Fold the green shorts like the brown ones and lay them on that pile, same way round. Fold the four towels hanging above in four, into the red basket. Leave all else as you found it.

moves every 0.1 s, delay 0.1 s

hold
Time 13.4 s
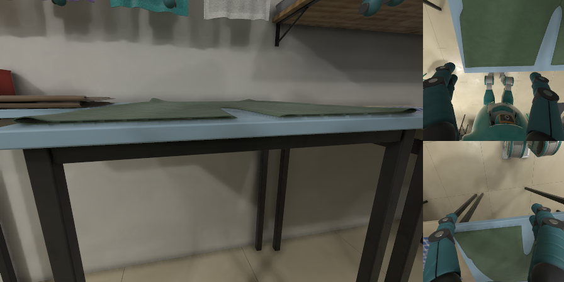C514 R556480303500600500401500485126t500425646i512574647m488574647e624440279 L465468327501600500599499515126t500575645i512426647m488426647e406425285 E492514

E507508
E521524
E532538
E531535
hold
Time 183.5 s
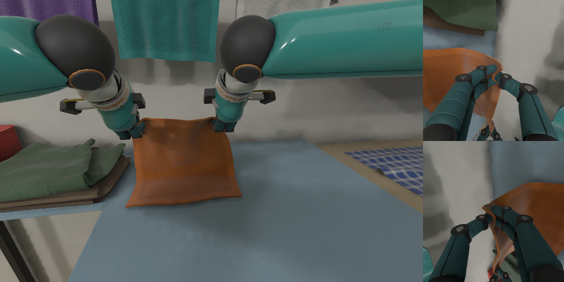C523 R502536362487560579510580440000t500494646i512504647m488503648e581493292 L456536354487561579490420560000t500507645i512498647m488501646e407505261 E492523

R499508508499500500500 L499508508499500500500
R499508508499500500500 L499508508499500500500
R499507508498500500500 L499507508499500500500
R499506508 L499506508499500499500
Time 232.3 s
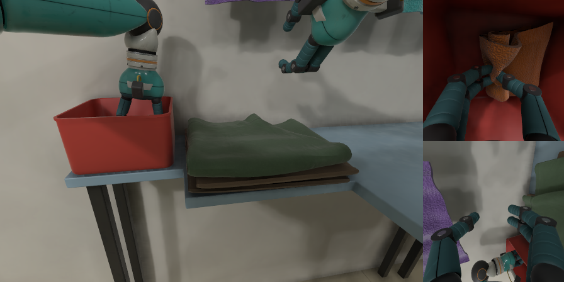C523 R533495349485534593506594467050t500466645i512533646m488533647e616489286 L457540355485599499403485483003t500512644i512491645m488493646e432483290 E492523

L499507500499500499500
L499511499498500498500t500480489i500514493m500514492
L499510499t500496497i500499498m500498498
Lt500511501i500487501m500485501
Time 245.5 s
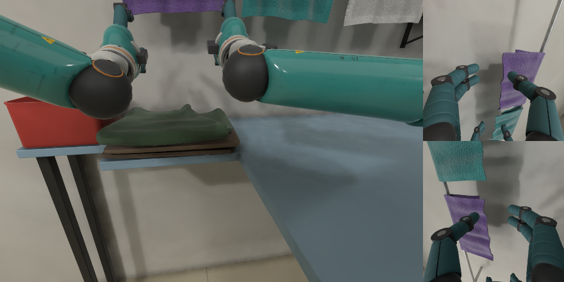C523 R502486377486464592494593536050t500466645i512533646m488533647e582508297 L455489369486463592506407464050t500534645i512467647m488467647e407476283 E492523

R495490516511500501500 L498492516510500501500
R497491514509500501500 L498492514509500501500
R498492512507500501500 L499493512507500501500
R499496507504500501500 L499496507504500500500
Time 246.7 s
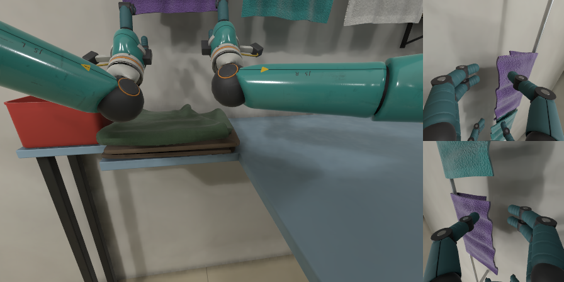C523 R500480386487445582491583555050t500466645i512533646m488533647e572506301 L454483378487445582509417445050t500534645i512467647m488467647e414480286 E492523

R498492505503500500500 L497493505503500500500
R498490506504500501500 L497492505503500501500
R498490505504500501500 L496491506504499501500
R498491505504500500500 L497492506504500500500
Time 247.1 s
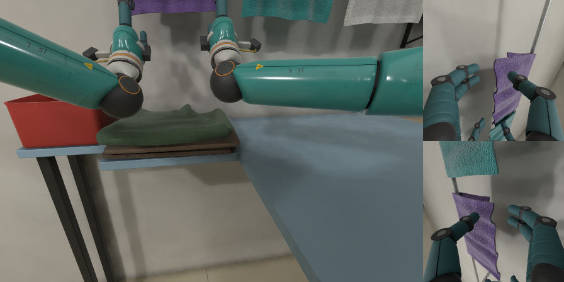C523 R499476388488440579491580559050t500466645i512533646m488533647e569504302 L452480380488441579510420441050t500534645i512467647m488467647e416480287 E492523

R498491505504500500500 L497493505504500500500
R499492504503500501500 L497494504503500501500
R499495503502500500500 L498495503502500501500
R500497502501500500500 L499497502
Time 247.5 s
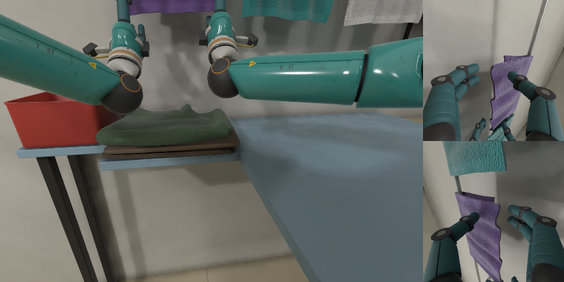C523 R498472390488436576490577563050t500466645i512533646m488533647e567502303 L451477382488436576510423437050t500534645i512467647m488467647e417480287 E492523

R500499501
hold
L500500500
hold
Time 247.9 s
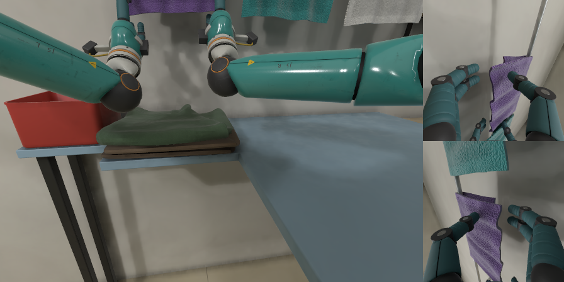C523 R498472390488436576490577563050t500466645i512533646m488533647e567502303 L451476383488436576510423437050t500534645i512467647m488467647e417480287 E492523

Rt500504500i500496500m500496500 Lt500496500i500505500m500505500
R500501500t500505500i500495500m500495500 L500499500t500495500
R500502500t500505500m500495500 L499498500500500499500t500495500i500506500m500506500
R500502500t500505500i500495500m500495500 Lt500495500i500506500m500506500
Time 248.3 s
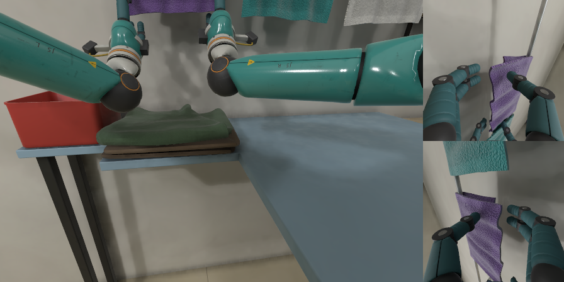C523 R498472390488436576490577563045t500469645i512531647m488530647e567502303 L451476383488436576510423437044t500531645i512470647m488470647e417480287 E492523

R500501500t500505500i500495500m500495500 Lt500495500i500506500m500506500
Rt500505500i500495500m500495500 Lt500495500i500506500m500506500
Rt500505500i500495500m500495500 Lt500495500i500506500m500506500
Rt500505500i500495500m500495500 Lt500495500i500506500m500506500
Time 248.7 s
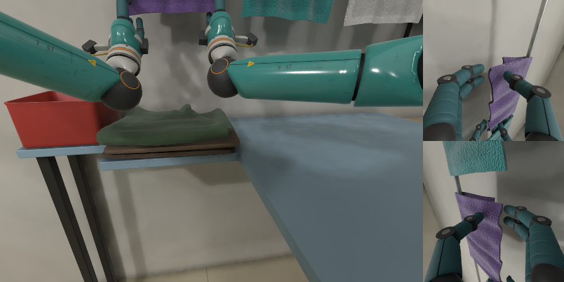C523 R498473390488436576490577563032t500475645i512524646m488524647e567502303 L451476383488436576510423437030t500525645i512478647m488478647e417479287 E492523

Rt500505500i500495500m500495500 Lt500495500i500506500m500506500
Rt500505500i500495500m500495500 Lt500495500i500506500m500506500
Rt500505500i500495500m500495500 Lt500495500i500506500m500506500
Rt500505500i500495500m500495500 Lt500495500i500506500m500506500
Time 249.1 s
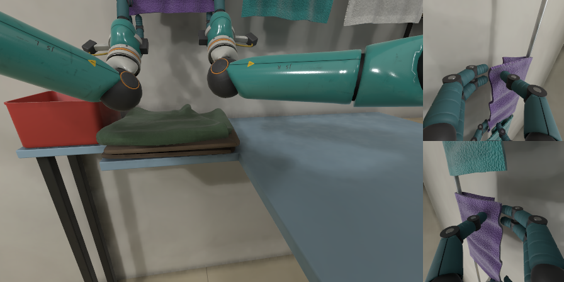C523 R498473390488436576490577563020t500481645i512519646m488518647e567502303 L451476383488436576510423437018t500519645i512484647m488484647e417479287 E492523

Rt500505500i500495500m500495500 Lt500495500i500506500m500506500
Rt500505500i500495500m500495500 Lt500495500i500506499m500506499
Rt500505500i500495500m500495500 Lt500495500i500506499m500506499
Rt500505500i500495500m500495500 Lt500495500i500506500m500506500
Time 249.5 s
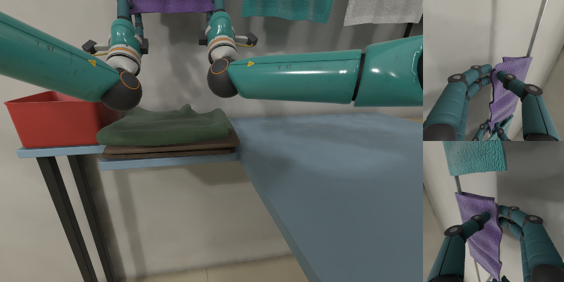C523 R498473390488436576490577563009t500487645i512513647m488513647e567502303 L451476383488436576510423437005t500513645i512491647m488491647e417479287 E492523

Rt500505500i500495500m500495500 Lt500495500i500505500
Rt500505500i500495500m500494500 Lt500495500i500505500m500505500
Rt500505500i500495500m500494500 Lt500493499i500506499m500506499
Rt500506500i500494500m500494500 Lt500492496i500506497m500507497
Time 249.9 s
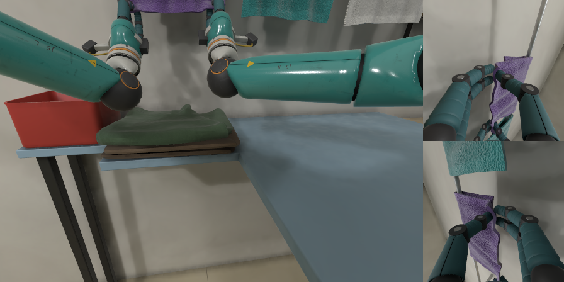C523 R498472390488436576490577563000t500491646i512509647m488508647e567502303 L451476383488436576510423437000t500511647i512494648m488494648e417479287 E492523

Rt500505499i500494499m500492499 Lt500481490i500516492m500516492
Rt500502499i500492499 Lt500471483i500523487m500523487
Rt500515493i500489495m500487494 Lt500469481i500525486m500525486
Rt500526486i500481490m500480489
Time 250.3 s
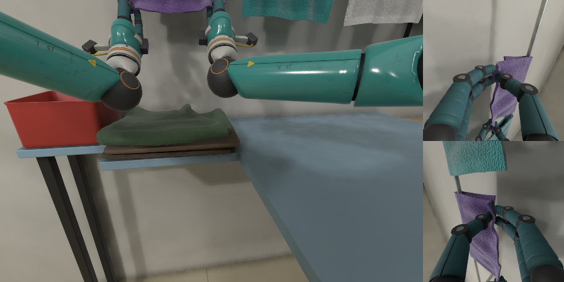C523 R498472390488436576490577563000t500491647i512507648m488506649e567502303 L451476383488436576510423437000t500509646i512496647m488497647e417479287 E492523

Rt500534478i500475485m500474484
Ri500476486 Lm500522487
hold
hold
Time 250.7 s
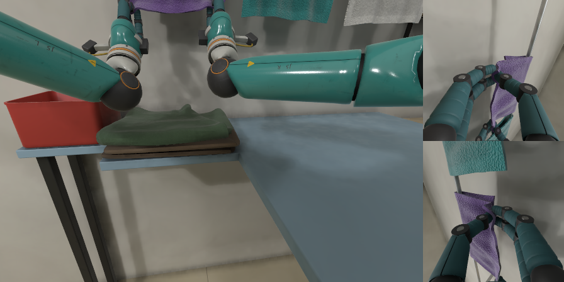C523 R498472390488436576490577563000t500493646i512504647m488505648e567502303 L451476383488436576510423437000t500508646i512496647m488498646e417479287 E492523

R501498494498500500500 L501495495498500500500
R502495488495500500500 L502489489495500500500
R503493485493500499500 L502485485494500499500e483479496
R503493484493500499500 L502486485493500499500
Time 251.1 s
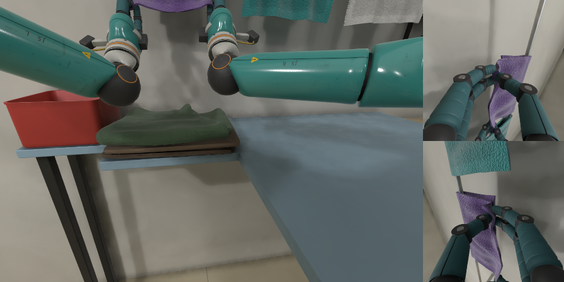C523 R499471387488440579490580559000t500493646i512504647m488505648e571503302 L451473379488440579509420441000t500508646i512496647m488498646e412474286 E492523

R502493484492500499500 L502487485492500499500
R502493483491500499500e515497498 L502488484491500499500
R502491483490500499500t500531480 L502489483490500499500
R502490483489500499500 L503489483490500499500
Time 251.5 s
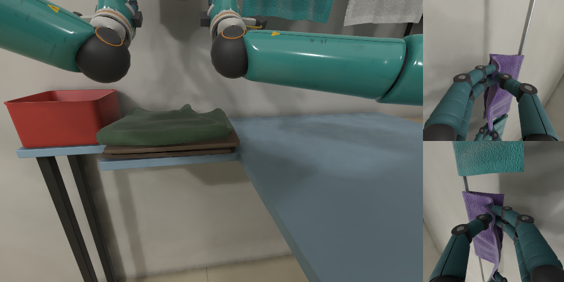C523 R500468380487451586492587549000t500494646i512504647m488505648e578502301 L452468373486451586508413452000t500508646i512496647m488498646e405466283 E492523

R502491483489500498500 L503490483489500498500
R503491483489500498500 L503491483489500498500
R502490482488499499500 L503491482488500499500
R502491481487499499500 L502491481488500499500
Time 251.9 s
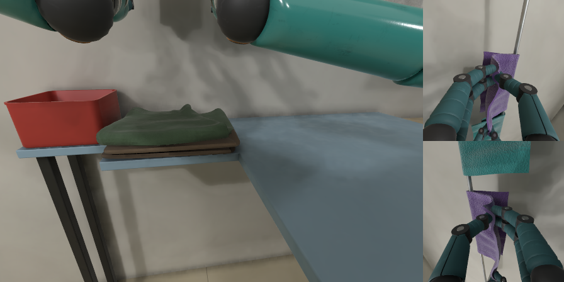C523 R501465373486466593495594533000t500494646i512504647m488505648e582500302 L454464365485467593505406467000t500508646i512496647m488499646e399460279 E492523

R503490479487500498500 L503490480488500498500e492479492
R503491478487500498500 L504490479487500498500
R503491478487500499500 L504490478487500498500
R503492477488500499500 L503491478488500498500
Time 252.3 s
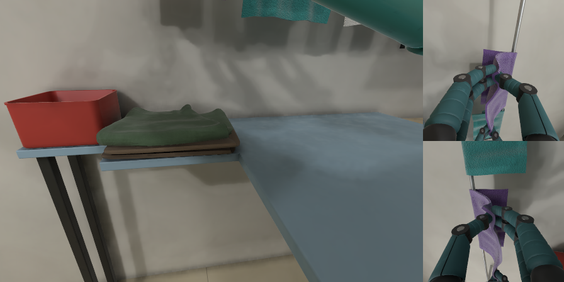C523 R503461363484486598497599514000t500494646i512504647m488505648e582495303 L455461356484486598503401486000t500507646i512496647m488499646e396451276 E492523

R503493477488500498500 L504492478488500498500
R503493477488500498500 L504493477488500499500
R503495476488500499500 L505495476488500499500
R504496476489500499500 L504496477489500498500
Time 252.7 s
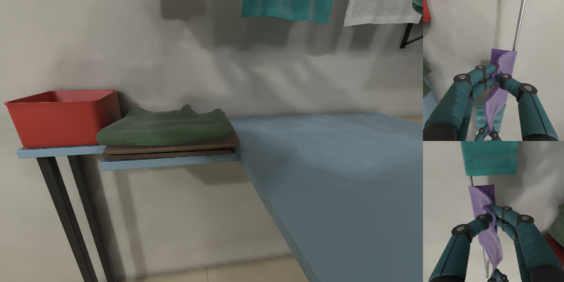C523 R504458353484503599501600497000t500494646i512504647m488505648e580490306 L457458346484504599500400504000t500507646i512496647m488499646e395445273 E492523

R504497477489500498500 L504496478490500498500
R503497478490500499500 L504497479491500499500
R503498479491500499500e493495504 L504498480491500499500e502486496
R502498481492500499500e499479506 L503499481492500499500
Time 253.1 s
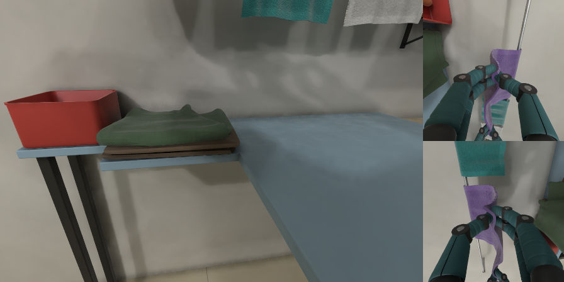C523 R506458343484519597503598481000t500494646i512504647m488505648e575487308 L459458336485519597497402519000t500507646i512496647m488499646e395439271 E492523

R501498482493500499500e514452506 L503499482493500499500
R503500485494501499500e519447503 L503501485494500499500
R503498491e511468500 L502498491497500499500
R501501497e503491500
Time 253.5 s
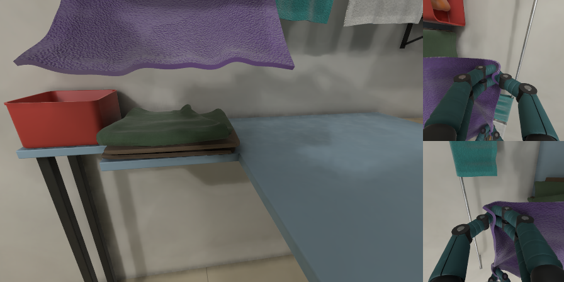C523 R508457337485527595504596473000t500494646i512504647m488505648e580471309 L460457329485527595496404527000t500507646i512496647m488499646e395437270 E492523

hold
hold
hold
hold
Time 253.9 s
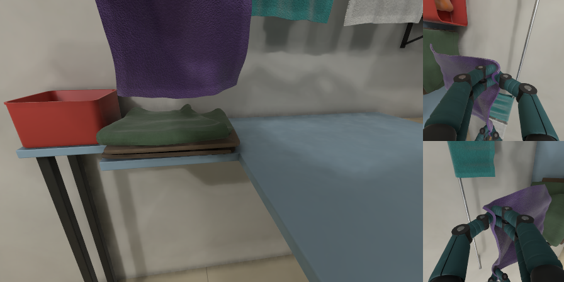C523 R508458336485528595504596472000t500494646i512504647m488505648e580469309 L460457329485529595495404528000t500507646i512496647m488499646e396437270 E492523

hold
R500500500499500500500
R500500500
hold
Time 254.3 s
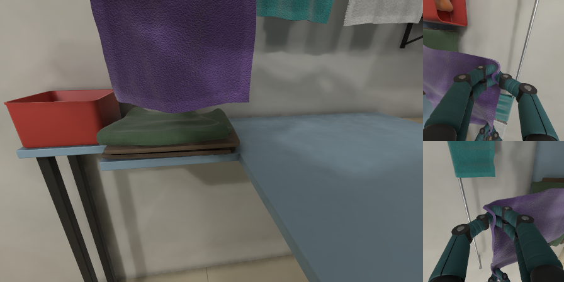C523 R508458336485529595504596471000t500494646i512504647m488505648e580469309 L460457329485529595495404528000t500507646i512496647m488499646e395437270 E492523

hold
hold
hold
hold
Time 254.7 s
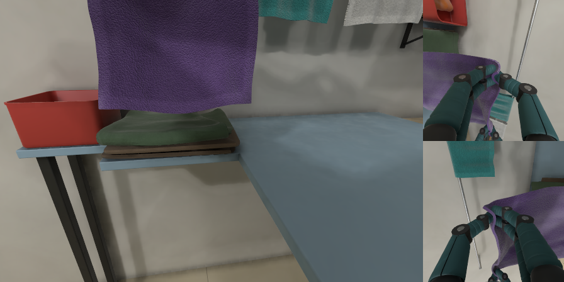C523 R508458336485529595504596471000t500494646i512504647m488505648e580469309 L460457329485529595495404528000t500507646i512496647m488499646e396437270 E492523

hold
hold
hold
hold
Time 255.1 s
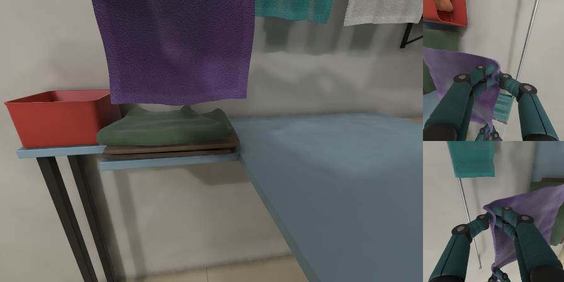C523 R508458336485529595504596471000t500494646i512504647m488505648e580469309 L460457329485529595495404528000t500507646i512496647m488499646e396437270 E492523

hold
hold
hold
hold
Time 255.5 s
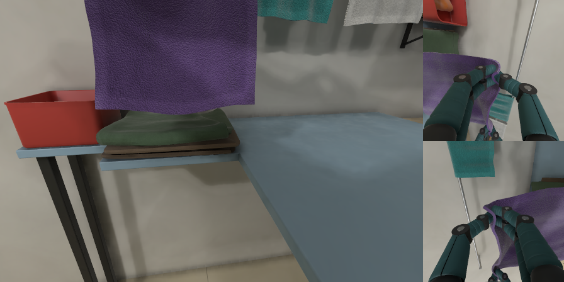C523 R508458336485529595504596471000t500494646i512504647m488505648e580469309 L460457329485529595495404528000t500507646i512496647m488499646e396437270 E492523

hold
hold
hold
hold
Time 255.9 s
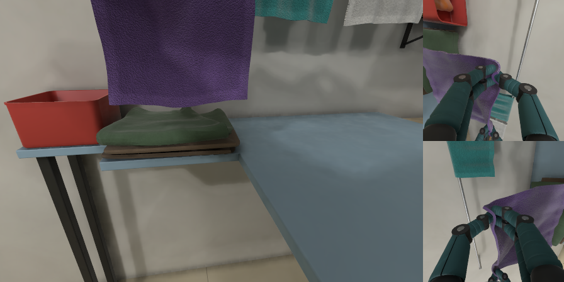C523 R508458336485529595504596471000t500494646i512504647m488505648e580469309 L460457329485529595495404528000t500507646i512496647m488499646e396437270 E492523

hold
hold
hold
hold
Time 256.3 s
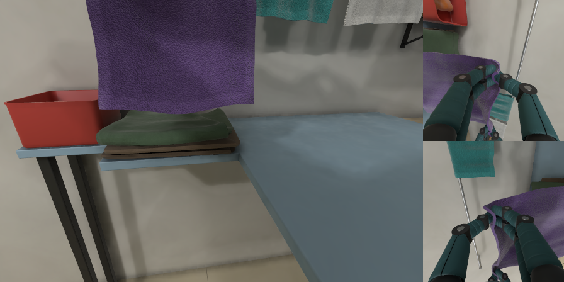C523 R508458336485529595504596471000t500494646i512504647m488505648e580469309 L460457329485529595495404528000t500507646i512496647m488499646e396437270 E492523

hold
hold
hold
hold
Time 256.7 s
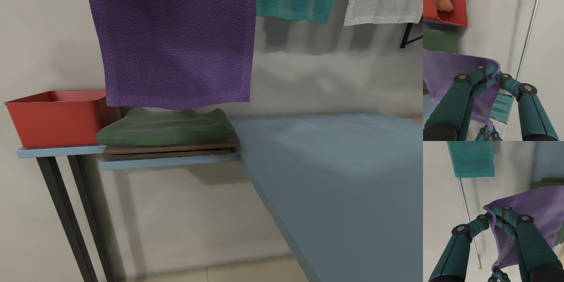C523 R508458336485529595504596471000t500494646i512504647m488505648e580469309 L460457329485529595495404528000t500507646i512496647m488499646e396437270 E492523

hold
hold
hold
hold
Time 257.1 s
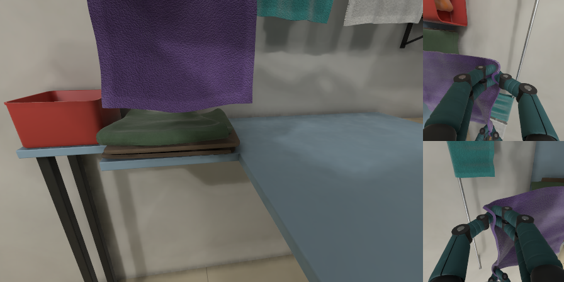C523 R508458336485529595504596471000t500494646i512504647m488505648e580469309 L460457329485529595495404528000t500507646i512496647m488499646e396437270 E492523

B500497500
B500493500
B500489500
B500485500
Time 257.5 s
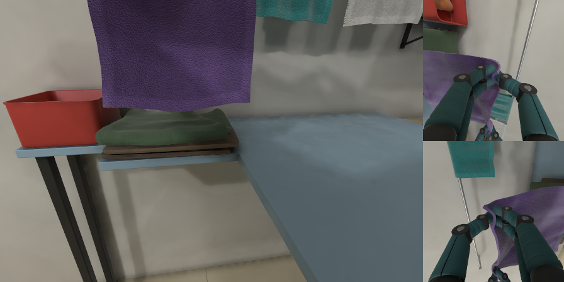C523 R508458336485529595505596471000t500494646i512504647m488505648e581469309 L460457329485529595495404528000t500507646i512496647m488499646e396437270 E492523

B500481500
B500478499
B500475499
B499472500
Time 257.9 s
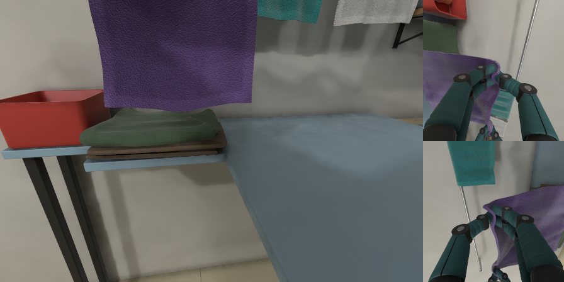C523 R508458336485529595504596471000t500494646i512504647m488505648e582469309 L460457329485529595495404528000t500507646i512496647m488499646e397437270 E492523

B499469500
B500466499
B500465499
B500464500
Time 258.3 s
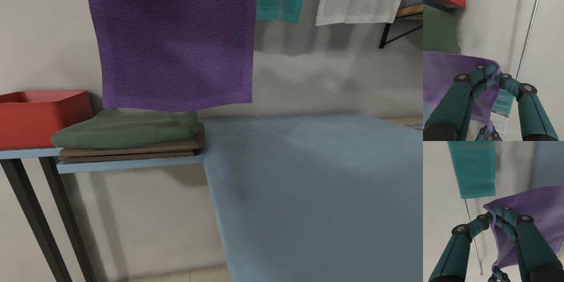C523 R508457336485529595505596471000t500494646i512504647m488505648e580469309 L460457329485528595495404528000t500507646i512496647m488499646e396437270 E492523

B500462500
B499462499
L501500500 B499462499
B500462500
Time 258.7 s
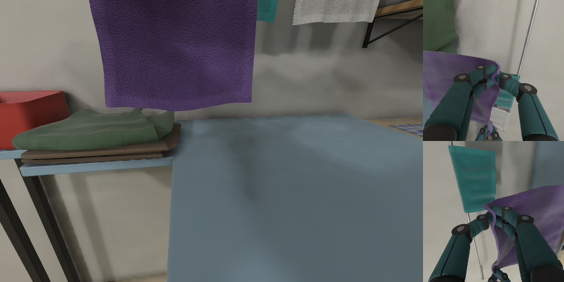C523 R508458336485529595504596471000t500494646i512504647m488505648e582469309 L460457329485529595496404528000t500507646i512496647m488499646e398437270 E492523

B500463500
B500465499
B499467499
B499469500
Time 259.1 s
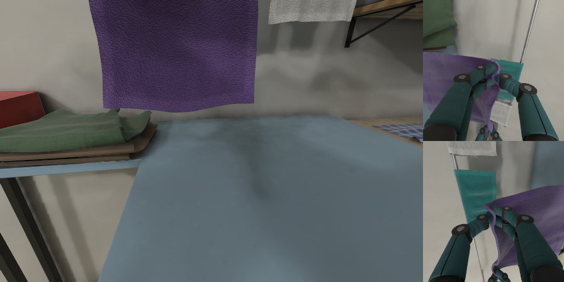C523 R508458336485529595504596471000t500494646i512504647m488505648e582469309 L460457329485529595495404528000t500507646i512496647m488499646e397437270 E492523

B500471500
B500474500
B500477499
B500481499
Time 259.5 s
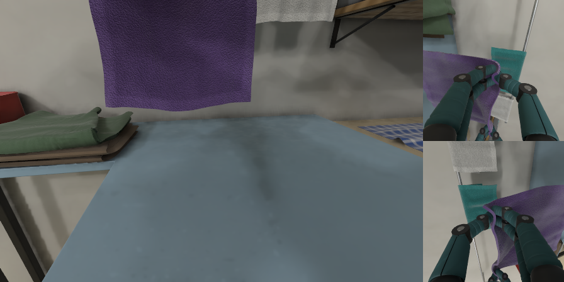C523 R508458336485529595504596471000t500494646i512504647m488505648e581469309 L461457329485529595496404528000t500507646i512496647m488499646e396437270 E492523

B500484500
B500489500
B500493500
B500497500
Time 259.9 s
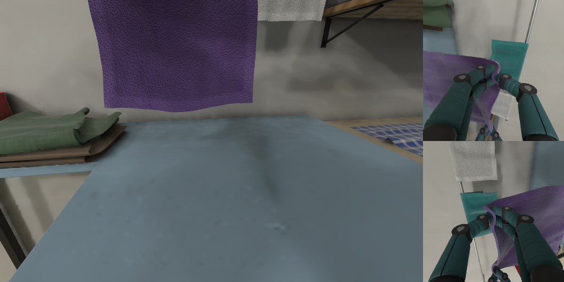C523 R508458336485529595504596471000t500494646i512504647m488505648e580469309 L461457329485529595496404528000t500507646i512496647m488499646e396437270 E491523

hold
hold
hold
hold
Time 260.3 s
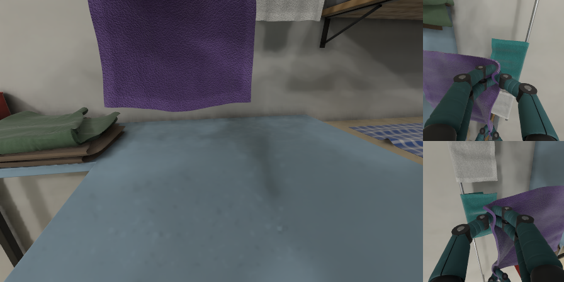C523 R508458336485529595504596471000t500494646i512504647m488505648e580469309 L460457329485529595495404528000t500507646i512496647m488499646e396437270 E492523

hold
hold
hold
hold
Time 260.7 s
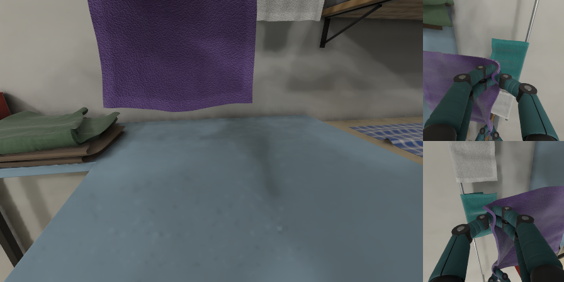C523 R508458336485529595504596471000t500494646i512504647m488505648e580469309 L461457329485529595495404528000t500507646i512496647m488499646e396437270 E492523

hold
hold
hold
hold
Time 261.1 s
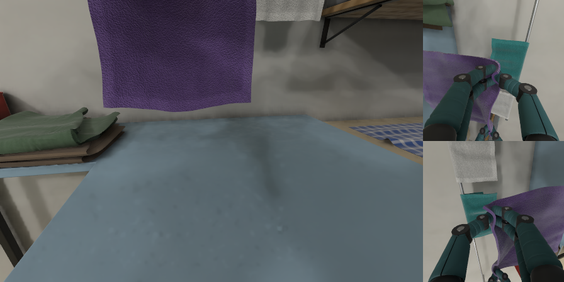C523 R508458336485529595504596471000t500494646i512504647m488505648e580469309 L460457329485529595495404528000t500507646i512496647m488499646e396437270 E492523

hold
R500503500499500500500 L500503499499500500500
R500507499498500500500 L500507499498500500500
R500509499497500500500e504498499 L500509499497500500500
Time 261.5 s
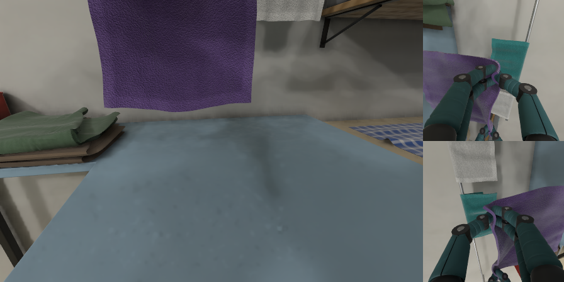C523 R508458336485530594504596471000t500494646i512504647m488505648e580469309 L460458329485529595495404529000t500507646i512496647m488499646e396437270 E492523

R500509499497500499500e505494499 L500510499497500499500
R500509500497500499500e505495499 L501510499497500499500
R500511500496499500500e505497498 L500511499496500500500
R500511500496499500500e505497498 L500511499496500500500
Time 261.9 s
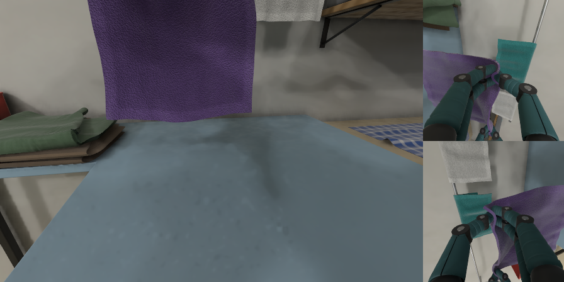C523 R508463336486534593505594466000t500494646i512504647m488505648e583468308 L461463328485534593495406533000t500507646i512496647m488499646e396438271 E492523

R500512499496500500500e504498499 L500512499496500499500
R500512499496500499500e503497499 L500513500496500499500
R500513500496499499500e504497498 L500514500496499500500
R500514501496499499500e506495498 L501514500496499500500
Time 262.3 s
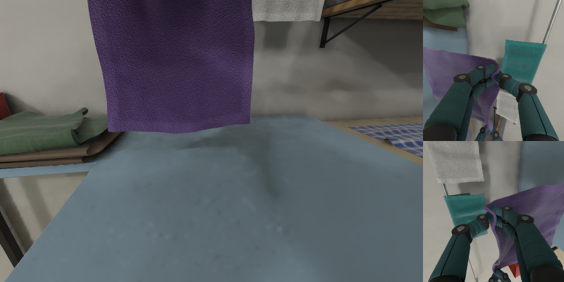C523 R508468335485539591506592461000t500494646i512504647m488505648e584467308 L460468328486539591494408538000t500507645i512496647m488499646e395440272 E492523

R500514501496500500500e506492498 L501514500496500499500
R499514500496500500500e506491498 L500514501496500499500
R499515501e506492497 L499516501497500500500
R500517503497500500500e505499498 L499517502497500500500
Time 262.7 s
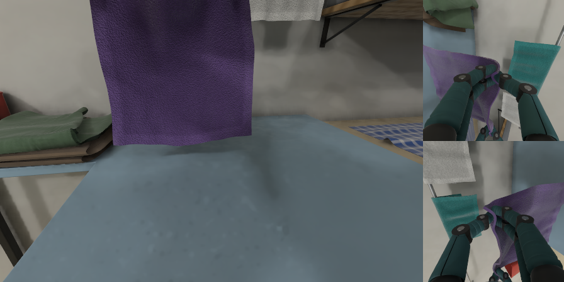C523 R508475336485545588507589456000t500494646i512504647m488505648e587463307 L461475328485545588493411544000t500507645i512497647m488499646e396443273 E492523

R500517504497500500500 L500517504
R499517505497500499500 L499517505498500499500
R499517505498500499500 L499516505497500499500
R499517506498500500500 L499517506497500500500
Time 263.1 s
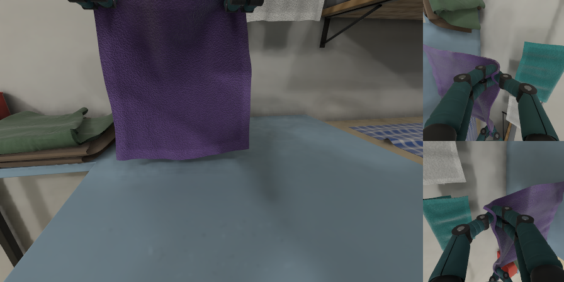C523 R508481337486548586508588452000t500495646i512504647m488505648e588465307 L460481329485547587492412547000t500507645i512497647m488499646e396446274 E492523

R499516507497500500500 L500516507498501500500
R499514509 L499515509498500500500
R498514512498500499500 L498514512498500499500
R498514513498500500500 L498513514498500499500
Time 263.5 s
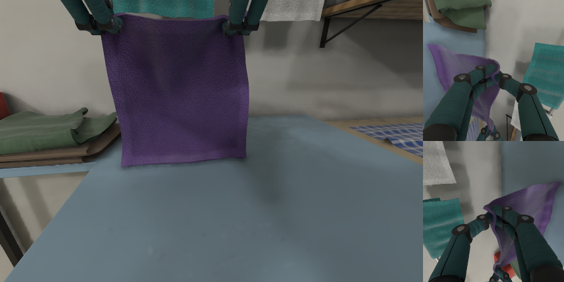C523 R507489341486551585508586450000t500495646i512504647m488505648e588469307 L460489333486551585492414550000t500507645i512497647m488499646e395451275 E492523

R498513514498499500500 L497513514498500500500
R498512514498499500500 L498513514498500500500
R498512514498500500500 L498513514498500500500
R498513514498500500500 L498513514498501500500
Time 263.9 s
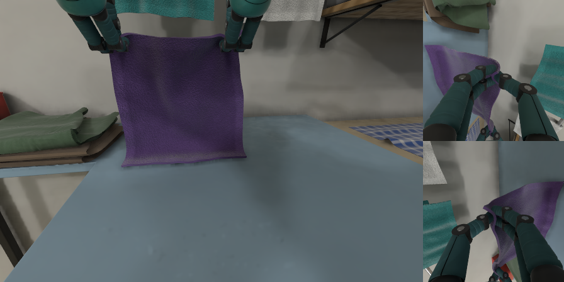C523 R506494346486554583509584447000t500495646i512504647m488505648e589471306 L459494338486553583491415553000t500507645i512497647m488499646e395453276 E492523

R498513514498500500500 L498512514498501500500
R498512514498500500500 L498512514498500499500
R498511514498500499500e497510500 L498512513
R498512514498500499500 L498512513498500500500
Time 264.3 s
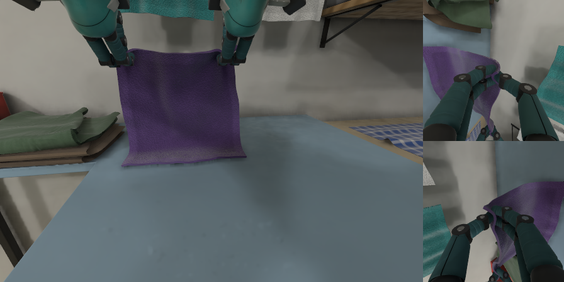C523 R505500352486556582509583445000t500495646i512504647m488505648e588474306 L458500345486556582491417555000t500507645i512497647m488499646e396456276 E492523

R498512513498500500500 L498512513498500500500
R499512512 L498512513498500500500
R499511512499500500500 L498511512
R498511512498500500500 L499511512499500499500
